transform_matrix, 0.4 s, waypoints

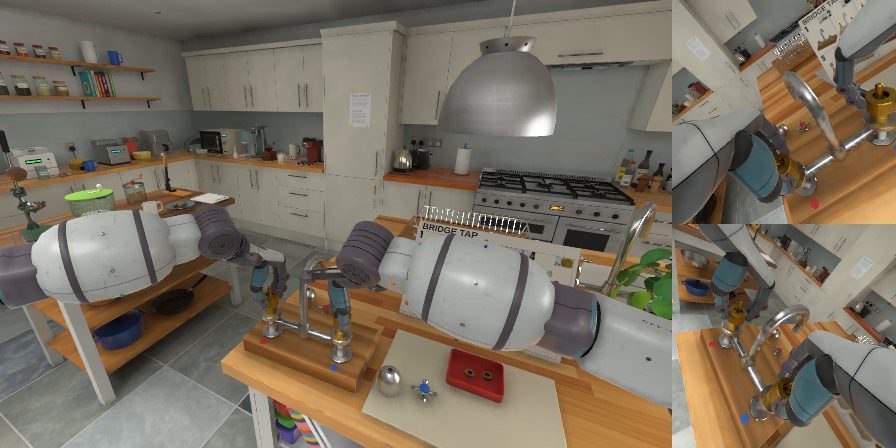R 681 243 164, 0 0 -100, 85 53 0, 32, tips 22 32 153, 30 83 154, 6 84 154. L 685 438 161, 0 0 -100, -100 7 0, 32, tips 21 -32 153, 30 -84 154, 5 -84 155. Base. Head 23 22. Camera 166 37 617, 85 36 -38, 39 -92 0
right matrix: -0.527 0.850 0.003 0.681 0.850 0.527 0.003 0.243 0.001 0.004 -1.000 0.164; gripper: 0.032; thumb: 0.022 0.032 0.153; index: 0.030 0.083 0.154; middle: 0.006 0.084 0.154
left matrix: -0.073 -0.997 0.003 0.685 -0.997 0.073 -0.002 0.438 0.002 -0.004 -1.000 0.161; gripper: 0.032; thumb: 0.021 -0.032 0.153; index: 0.030 -0.084 0.154; middle: 0.005 -0.084 0.155
base: 0.000 0.000 0.000
head: 0.402 0.386

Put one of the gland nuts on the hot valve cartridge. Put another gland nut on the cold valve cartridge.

right matrix: -0.527 0.850 -0.001 0.682 0.850 0.527 0.002 0.246 0.003 0.000 -1.000 0.162; gripper: 0.017; thumb: 0.023 0.054 0.147; index: 0.030 0.068 0.150; middle: 0.006 0.076 0.152
left matrix: -0.078 -0.997 0.002 0.688 -0.997 0.078 -0.002 0.440 0.002 -0.002 -1.000 0.161; gripper: 0.017; thumb: 0.023 -0.055 0.146; index: 0.030 -0.069 0.150; middle: 0.006 -0.075 0.152
head: 0.400 0.386
